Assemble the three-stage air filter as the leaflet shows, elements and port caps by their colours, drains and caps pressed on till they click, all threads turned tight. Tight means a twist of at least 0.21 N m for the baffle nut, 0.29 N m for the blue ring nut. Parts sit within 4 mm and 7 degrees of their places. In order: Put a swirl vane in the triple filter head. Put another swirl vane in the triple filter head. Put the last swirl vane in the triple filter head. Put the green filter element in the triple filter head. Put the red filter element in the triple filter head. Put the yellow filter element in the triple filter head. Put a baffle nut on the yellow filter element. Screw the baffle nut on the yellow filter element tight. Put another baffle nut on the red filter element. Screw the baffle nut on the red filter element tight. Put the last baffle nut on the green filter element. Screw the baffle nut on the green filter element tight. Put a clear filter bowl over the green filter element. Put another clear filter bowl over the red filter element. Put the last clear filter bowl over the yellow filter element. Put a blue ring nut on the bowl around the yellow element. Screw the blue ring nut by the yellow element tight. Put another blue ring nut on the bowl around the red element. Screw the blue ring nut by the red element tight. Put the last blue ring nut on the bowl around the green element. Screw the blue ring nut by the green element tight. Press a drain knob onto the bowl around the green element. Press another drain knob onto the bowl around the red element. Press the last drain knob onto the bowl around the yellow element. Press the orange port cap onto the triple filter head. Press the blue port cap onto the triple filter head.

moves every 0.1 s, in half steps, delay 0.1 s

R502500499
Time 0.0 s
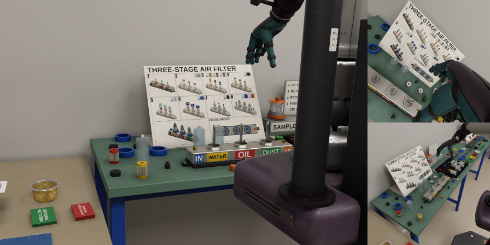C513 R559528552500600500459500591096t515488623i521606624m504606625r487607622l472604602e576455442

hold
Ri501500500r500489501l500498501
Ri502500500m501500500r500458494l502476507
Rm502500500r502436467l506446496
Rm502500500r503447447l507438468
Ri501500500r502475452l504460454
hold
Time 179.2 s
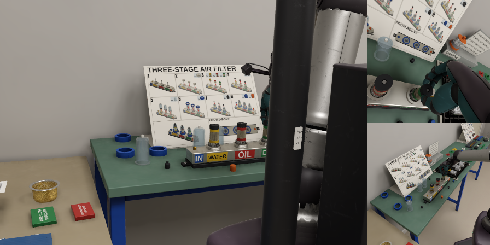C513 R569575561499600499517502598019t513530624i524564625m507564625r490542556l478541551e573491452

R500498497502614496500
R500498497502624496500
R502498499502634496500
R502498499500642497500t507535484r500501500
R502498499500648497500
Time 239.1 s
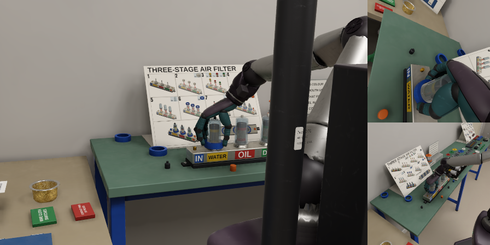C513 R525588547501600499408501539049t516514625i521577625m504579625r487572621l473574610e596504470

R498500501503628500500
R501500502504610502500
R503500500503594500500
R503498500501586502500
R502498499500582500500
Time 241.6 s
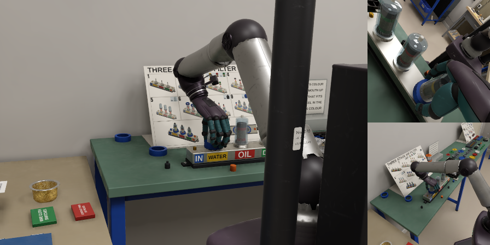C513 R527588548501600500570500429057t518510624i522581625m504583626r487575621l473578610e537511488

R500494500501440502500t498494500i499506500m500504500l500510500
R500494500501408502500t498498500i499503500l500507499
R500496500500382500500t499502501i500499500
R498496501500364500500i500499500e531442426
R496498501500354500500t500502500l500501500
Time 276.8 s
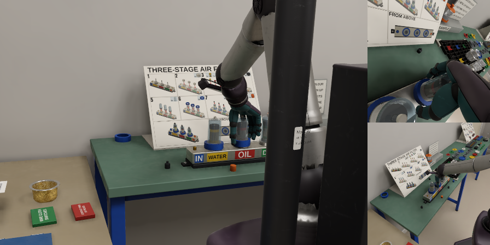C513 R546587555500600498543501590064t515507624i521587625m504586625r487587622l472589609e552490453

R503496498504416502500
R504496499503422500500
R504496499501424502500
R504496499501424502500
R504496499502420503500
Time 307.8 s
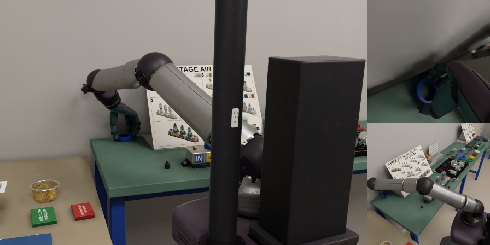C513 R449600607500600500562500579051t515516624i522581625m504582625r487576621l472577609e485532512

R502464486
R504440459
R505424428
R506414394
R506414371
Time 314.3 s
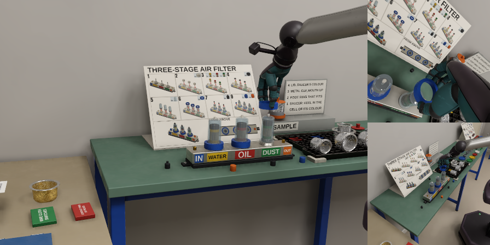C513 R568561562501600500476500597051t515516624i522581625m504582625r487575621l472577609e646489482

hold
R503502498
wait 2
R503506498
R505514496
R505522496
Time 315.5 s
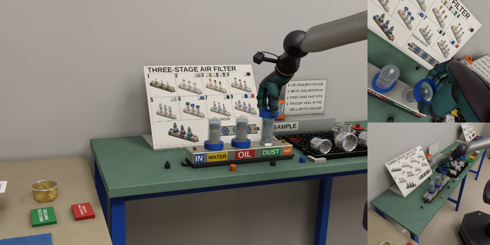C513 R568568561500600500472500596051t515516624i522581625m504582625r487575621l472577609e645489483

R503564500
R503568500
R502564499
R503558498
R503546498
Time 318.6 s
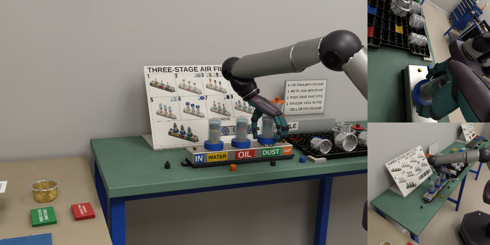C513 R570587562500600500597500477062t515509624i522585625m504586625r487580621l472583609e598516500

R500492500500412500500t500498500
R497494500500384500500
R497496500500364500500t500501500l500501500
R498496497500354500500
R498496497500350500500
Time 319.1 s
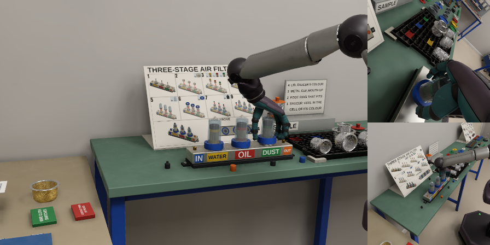C513 R569587563500600499586500550064t515507624i521586625m504587625r487586621l473587609e608504489

R498498494500350500500l499501500
R497498492503350500500
R498498491503352500500
R500498490501362502500
R501498492501376502500
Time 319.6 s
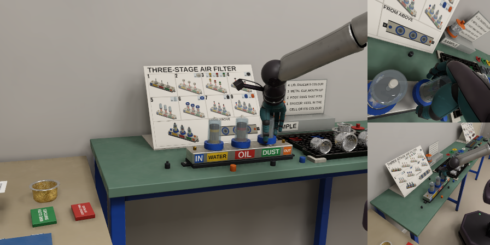C513 R568587562501600499503501600064t515507624i521586625m504587625r487586621l472588609e630492485

R502496493501390502500
R502496496502402503500
R504494499502414503500
R506494501502420503500
R506494501502424503500
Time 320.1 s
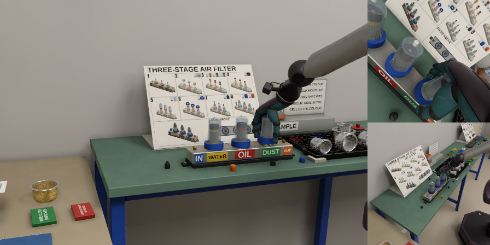C513 R568587560501600499439502579064t515507624i521586625m504587625r487586621l472588609e643490489

R504496502501424502500
R504496502500422503500
R503496500500414503500
R504494499498398504500
R504494499498384504500
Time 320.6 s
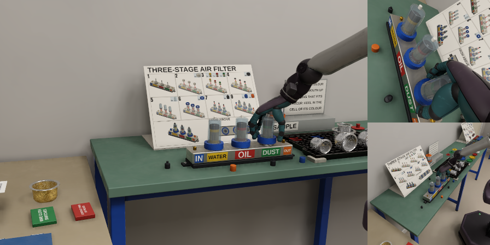C513 R569587560502600500406502533064t515508624i521586625m504587625r487586621l472588609e649491500

R504494499498370504500
R506496501498360504500
R506498501498354504500
R508500504497356502500t500506500i500494500m500495500r500495500l501494500
R508500504496376501500
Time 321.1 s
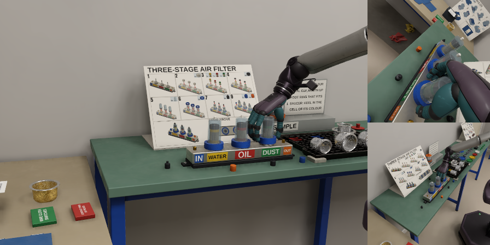C513 R569587560500600501418501443062t515508624i521585625m504586625r487586621l472587609e649501523

R508502504497404500500t500501500m500495500r500495500l500495500
R507502502497440500500i500495500m500495500r500495500l500495500
R504500499i500495500m500495500r500495500l500495500
R504500499499488498500i500495500m500495500r500495500l500495500
Rt499502500i500499500m501500500r500495500l500497500
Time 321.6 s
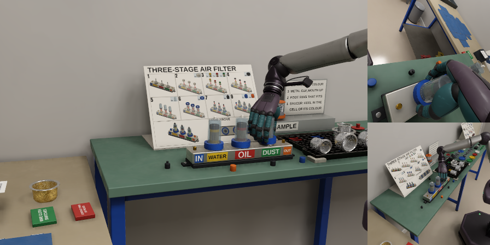C513 R570587561500600500449500414054t516509624i521578625m504579625r487577621l473578609e645508533

Rt500511500i500496500m500498500
Rt501520498i500492499m500496499
Rt501523497i500489498m500494498
Rt501520497i500488498m500493498
R502498499500514500500t502531493i499482496m501489497
R500498497500536500500t503537490i499479495m501488497
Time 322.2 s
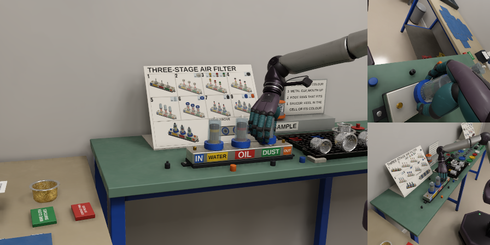C513 R570587561500600500450500414051t516513624i521578625m504579625r487574621l473576609e645508533

R500498497500572500500t503540489i499476495m501485497r500498500l500497500
R498498497501606502500r500497500
R498498497501632502500
R496500498501644502500t503540488
R497500500501642502500i498477494r501495499
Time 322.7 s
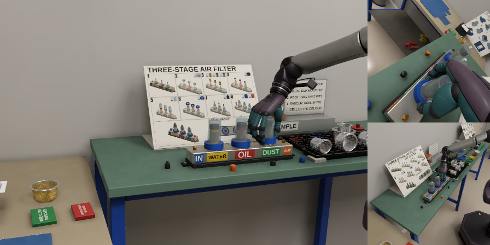C513 R569587560501600500410500457049t516513625i522576625m504578625r487572622l473573609e651498517

R498500501501634502500
R501500502501624502500
R501500502501608502500
R503500500501594502500
R503500500501584502500
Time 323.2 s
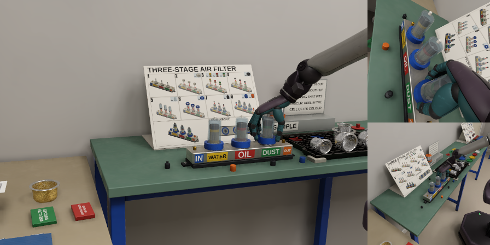C513 R568587561500600499409501542049t516514624i522577625m504579626r487571621l473573609e648490497

R503500500502578499500
R503500500502576499500
R503500500502576499500
R503500500502580499500
R504500502502592499500
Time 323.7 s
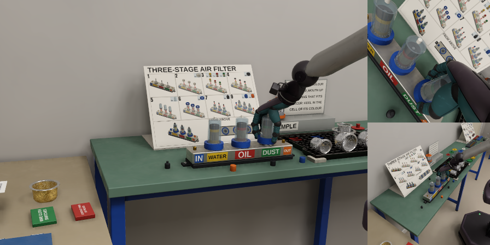C513 R568587561499600499444500583049t517514624i522577625m504579626r487571621l473573609e641490488

R504500502502606499500t501539489i499475494m501484496
R505500504502622496500
R505498504502636496500
R507498502502646496500
R508500501502650496500
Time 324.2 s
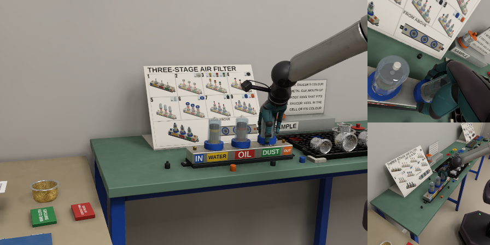C513 R568587562498600499519501598049t517514625i523577625m504579626r488571621l473573609e624495484

R508500501500650497500
R509500498500650497500
R508500497499650498500
R509500495498652497500
R506500495498636497500
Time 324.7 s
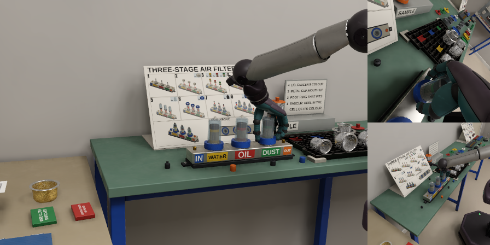C513 R569587563499600501594501533049t517513625i523576625m504578626r488571621l473573609e602509492

R506500495496614498500t501539489i498478494m500486496
R504498495497576500500t500519497i498489498m500493499r500498500
R504498495t500499500i500501500m501500500r500501500
R502498496500512500500t500498500i500503500m500503500r500503500l500503500
R503498498500494500500t500496500i501504500m500505500r500505500l500505500
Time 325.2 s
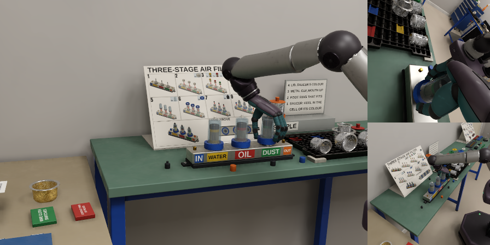C513 R570587562500600500596500471052t517511625i523578625m504579626r488571622l473573609e596517500

R502498499500474500500t499491499i500510500m500511500r500513500l500515500
R501494502500454500500t498493499i499509500m500507500r500513500
R500494500500426500500t498498500i498505500m500503500
R498494501500394500500t499502501
R499496498500370500500t499504501i499499500
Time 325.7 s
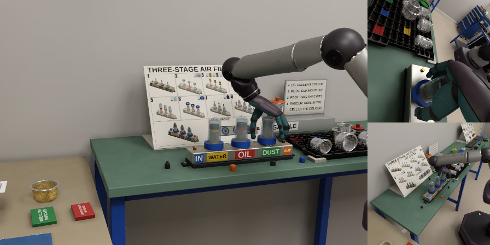C513 R569587562500600500600500498068t516504624i522587625m504588626r488586622l472589609e599512494

R498496497500356500500r500501500
R498498497500352500500i500499500
R496498495502350499500
R498498494502348499500
R498498491503348500500
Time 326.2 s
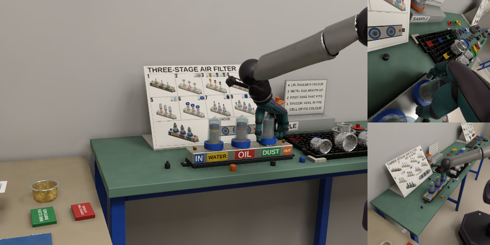C513 R569587563500600499558501582064t515507625i521586625m504587626r488587622l473589609e618497484

R500498490501356502500
R501498492501370502500
R502496493501384502500
R501496494502398503500
R503496498502410503500
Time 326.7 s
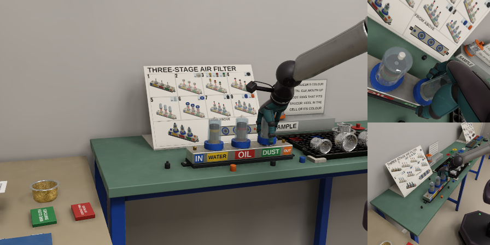C513 R568587561501600498469502595064t515507625i521586626m504587626r488587622l473589609e638490486

R504496499502418503500
R506496501502424503500
R506494501501424502500
R506494501501422502500
R503494500500418503500
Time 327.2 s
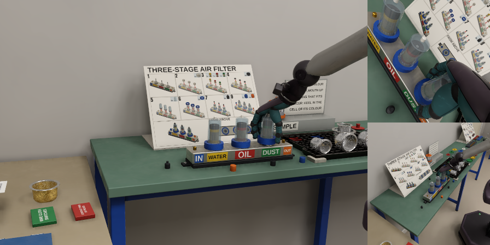C513 R569587561502600500423502564064t515507625i521586626m504587626r488587622l473589609e646490493

R503496500500404503500
R502496499498390504500
R504496499498374504500
R504494499498362504500
R507496499498356504500
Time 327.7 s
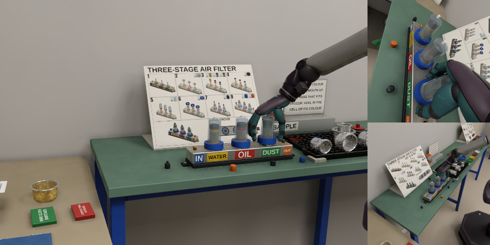C513 R569587560502600501400502498064t515507625i521586626m504587626r488587622l473589609e650495511

R508498501497352502500i500498500m500498500r500498500l500498500e473570625
R510502503497368502500t500502500i500495500m500495500r500495500l500495500
R508502504497390500500
R507502502497426500500i500495500m500495500r500495500l500496500
R506502501499458498500t500503500i500495500m500494500r500495500l500496500
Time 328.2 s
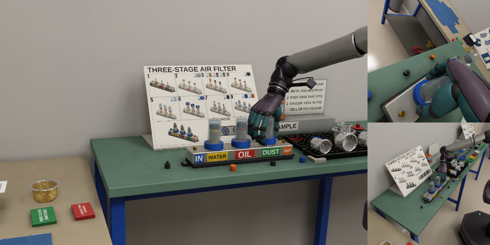C513 R570587561500600501440500420059t515509625i521582626m504583626r488582622l473584609e645506530

Ri500495500m500494500r500495500l500495500
Ri500495500m500494500r500495500
Rt500500499i500499499m500498499r500494500l500495500
Rt501516498i500492499m500495498l500495500
Rt502532494i499485497m500491497
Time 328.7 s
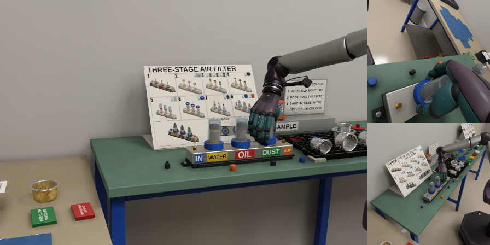C513 R570587560500600500450500413054t515509625i521578625m504578626r488574622l473577609e643508532

R503498500500516500500t502540490i499479496m500488497
R502498499500540500500
R500498497500576500500t502539489i499476494m501484496r500494499l500497500
R498498497500610500500m501483496
R498498497501634502500t502539489l500497500
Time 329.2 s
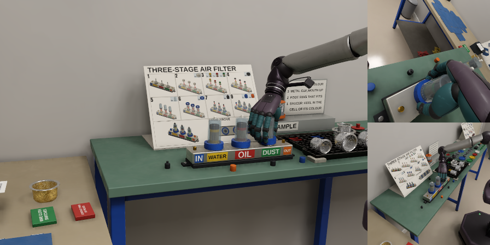C513 R570587561501600500430500428049t516513624i521576625m503578625r487572622l472573609e647503526

R497500500501646502500
R500500500501642502500
R501500502501634502500
R501500502501622502500
R504500502501606502500
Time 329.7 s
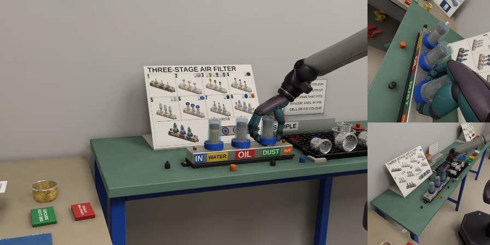C513 R568588560501600499401501515049t516513625i521576625m503578626r487571621l472571609e649492503

R503500500501592502500
R504498499501582502500
R504498499502578499500
R504500499502576499500t501539489r501495499
R504500499502578499500
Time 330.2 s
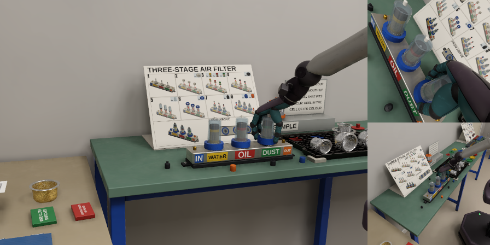C513 R568588561500600499429501570049t516513624i522576625m503578626r487571622l472571609e643490490

R504500499502582499500
R506500501502592499500
R506500501503604498500
R507500502502618496500
R507500502502634496500
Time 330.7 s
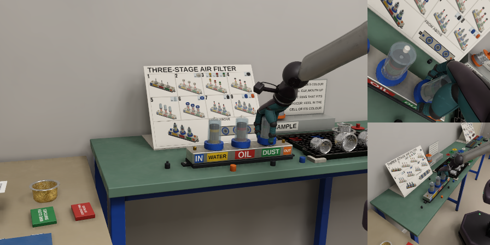C513 R568588562499600499482501598049t516514624i522577625m503578626r487571622l472571609e632492484

R508498501502644496500
R508498501502650496500t500539489e366566500
R509498498500652497500
R508498497500652497500
R509500495499650498500
